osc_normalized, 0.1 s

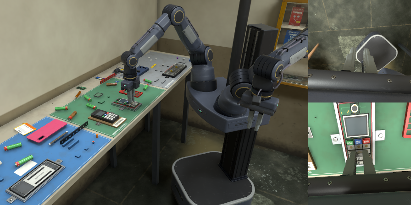R 520 -81 895, 0 0 -100, -71 -70 0, 13. L 200 473 1024, 0 0 -100, 58 -82 0, 15. Base. Camera 772 1070 1535, -27 -83 -49, -95 31 1

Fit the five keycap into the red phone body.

[0.000, 0.000, -0.012, 0.000, 0.000, 0.000, 0.80, 0.000, 0.000, 0.000, 0.000, 0.000, 0.000, 0.73, 0.000, 0.000, 0.000]
